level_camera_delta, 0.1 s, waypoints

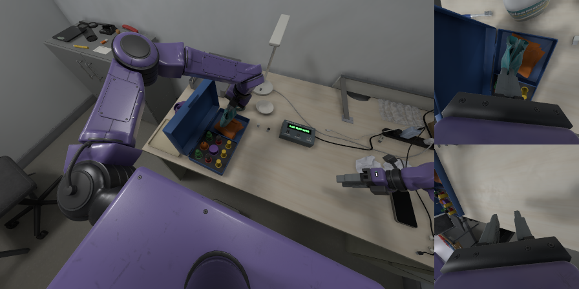R 501 576 141, -50 85 18, 80 53 -28, 34. L 60 521 474, -26 94 21, 84 32 -43, 3. Base. Head 25 62. Camera 696, 0 88 47, 100 0 0

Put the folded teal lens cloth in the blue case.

R499500500501500501500 L469508512506500511497 B500500500 E499500
